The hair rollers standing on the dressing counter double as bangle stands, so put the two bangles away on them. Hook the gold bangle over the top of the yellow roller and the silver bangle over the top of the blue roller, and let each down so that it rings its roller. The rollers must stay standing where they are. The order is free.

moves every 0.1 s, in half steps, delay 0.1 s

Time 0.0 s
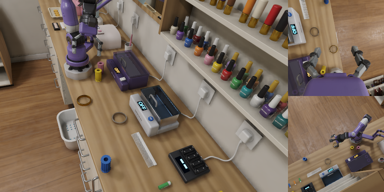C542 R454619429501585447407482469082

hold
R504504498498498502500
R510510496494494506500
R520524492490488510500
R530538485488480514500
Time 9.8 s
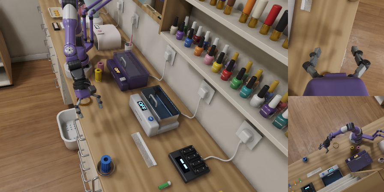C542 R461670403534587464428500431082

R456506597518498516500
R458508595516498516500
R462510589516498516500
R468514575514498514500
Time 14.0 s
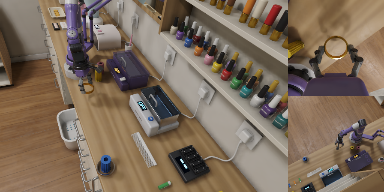C542 R449673445518598496481499402065

R504490520502464502500
R504490520502464502500
R504490520502462502500
R504490520502462502500
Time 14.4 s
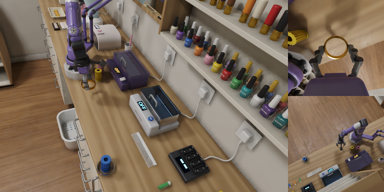C542 R449671450517599502509501400065

R506492520502462502500
R506492520504462500500
R504492520504462500500
R505492522502462500500
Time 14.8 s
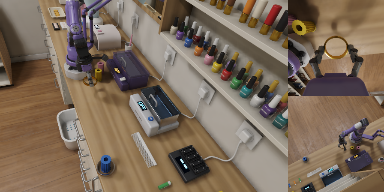C542 R451669454514599509538503408065

R505494522502462500500
R504494520504462500500
R504492520504462502500
R504492520502462500500
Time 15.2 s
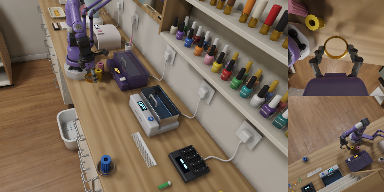C542 R452667459511598514563504423065

R504494520504464500500
R504496520504464500500
R504496520504462498500
R504494520504462498500
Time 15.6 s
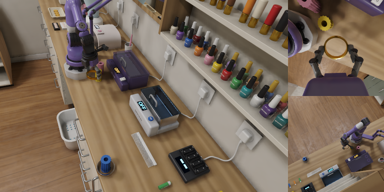C542 R453666463506598519583506444065

R504494520504462500500
R504494520504462500500
R504496520506462498500
R504496520506464498500
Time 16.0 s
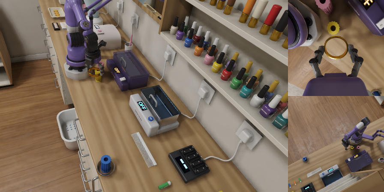C542 R454665468500597522595506471065

R504496520506464498500
R504496520506462498500
R504498520506462498500
R504498520506462498500
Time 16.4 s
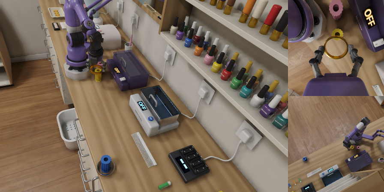C542 R455664472495596526600506500065

R504498520506462500500
R504498520506464500500
R504498518508464498500
R504500518508464498500
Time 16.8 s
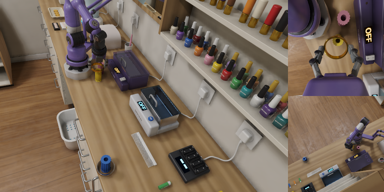C542 R456664476487595527596504528065

R502502518506466498500
R502502516506472498500
R502502512506478498500
R502506506504484500500
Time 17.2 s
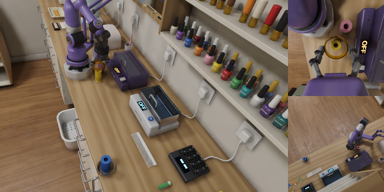C542 R456664480482594529586501551065

R502506504502492500500
hold
hold
hold
R496510496
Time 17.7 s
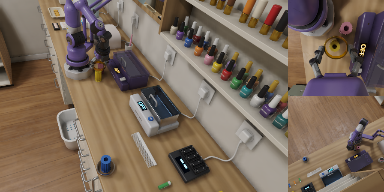C542 R457665481481594529583500555065

R494524492500500498500
R496542494
R498556498
R500560500498500500500
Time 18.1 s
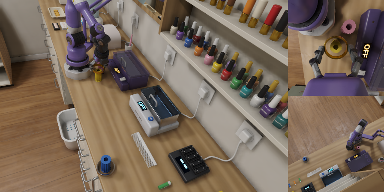C542 R456670480481594529583499555065

R500554500
R500544500
R500534500
R500524500
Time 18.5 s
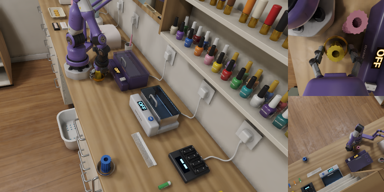C542 R456683480481594529583500555065

R500514500
R502506500
hold
hold
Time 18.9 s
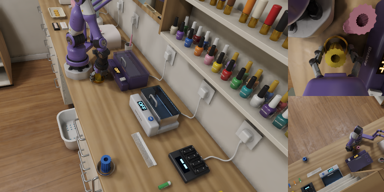C542 R456686480481594528583500555065

R500502500
R500502500500500500516
hold
hold
hold
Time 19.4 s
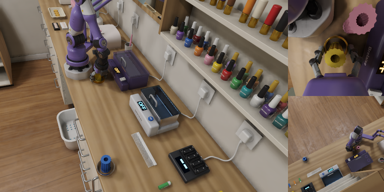C542 R456686480482594528583500555068

hold
hold
R500496500
R500484500
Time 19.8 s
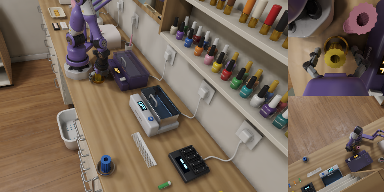C542 R456686480481594528583500555081

R500466500
R502436498
R504412498
R514404494
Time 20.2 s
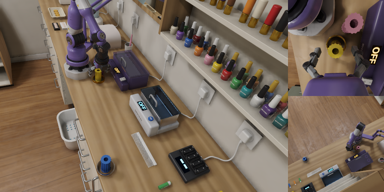C542 R456675480482594528583500555081

R528410487502500502500
R536426483
R536448483
R530468485
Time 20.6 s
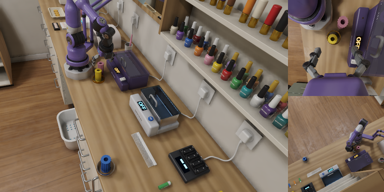C542 R462657477481594528583500555081

R522482489
R512492496
hold
hold
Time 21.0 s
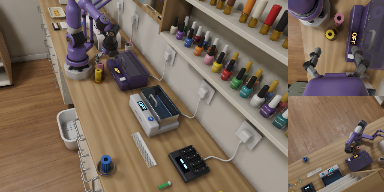C542 R466654475481594528583500555081

hold
hold
hold
hold
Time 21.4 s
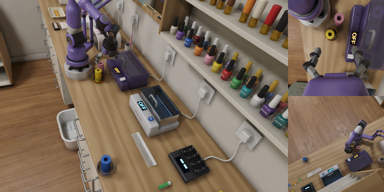C542 R466654475481594529583500555081

hold
hold
hold
hold
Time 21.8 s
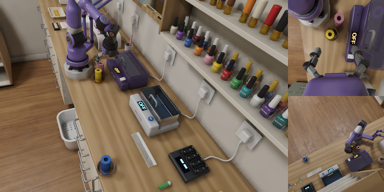C542 R466654475481594529583500555081

done
